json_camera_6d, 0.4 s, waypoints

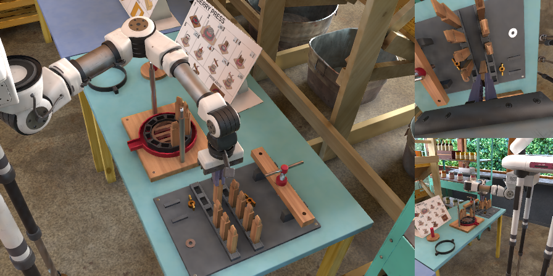R 31 115 1262, -3 69 72, -91 29 -31, 6. Base. Camera 1135, 3 -69 -73
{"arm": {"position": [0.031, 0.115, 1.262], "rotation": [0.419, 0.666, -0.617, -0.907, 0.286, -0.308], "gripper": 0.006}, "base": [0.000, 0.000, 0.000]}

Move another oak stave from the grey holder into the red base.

{"arm": {"position": [0.004, -0.011, 1.308], "rotation": [-0.044, 0.726, -0.686, -0.999, -0.049, 0.012], "gripper": 0.000}, "base": [0.000, 0.000, 0.000]}
